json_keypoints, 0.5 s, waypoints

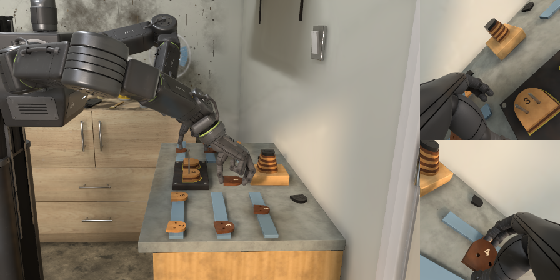R 543 -214 76, 1 0 -100, 100 -9 1, 40, tips 12 9 105, 21 62 105, 5 62 105, -8 34 48, -18 34 44. L 445 93 66, 0 4 -100, -100 0 0, 65, tips 13 0 104, 20 -78 106, 6 -78 105, -9 -34 52, -18 -33 47. Base. Camera 439 -1103 423, 5 96 -27, 100 -4 2
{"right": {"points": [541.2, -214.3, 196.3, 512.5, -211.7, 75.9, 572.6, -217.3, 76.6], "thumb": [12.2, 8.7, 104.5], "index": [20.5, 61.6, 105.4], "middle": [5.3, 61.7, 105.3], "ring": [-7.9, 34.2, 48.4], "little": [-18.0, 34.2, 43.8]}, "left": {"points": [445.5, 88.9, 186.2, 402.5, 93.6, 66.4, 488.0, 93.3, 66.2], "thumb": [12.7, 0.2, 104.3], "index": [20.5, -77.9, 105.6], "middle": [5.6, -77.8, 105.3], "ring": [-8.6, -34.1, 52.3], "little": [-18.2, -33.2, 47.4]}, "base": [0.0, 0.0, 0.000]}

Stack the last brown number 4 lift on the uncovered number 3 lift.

{"right": {"points": [471.4, -98.1, 219.6, 449.5, -97.2, 99.5, 495.2, -99.1, 99.8], "thumb": [12.8, 22.0, 103.4], "index": [18.9, 54.7, 104.1], "middle": [5.2, 55.5, 104.0], "ring": [-8.7, 35.9, 46.6], "little": [-17.8, 34.3, 43.7]}, "left": {"points": [480.2, 174.3, 182.5, 437.6, 178.6, 62.5, 522.6, 174.4, 62.4], "thumb": [13.0, -1.1, 103.9], "index": [20.4, -78.2, 105.5], "middle": [5.5, -78.3, 105.1], "ring": [-8.6, -34.1, 54.3], "little": [-17.6, -33.3, 48.8]}, "base": [-0.1, -0.2, 0.000]}
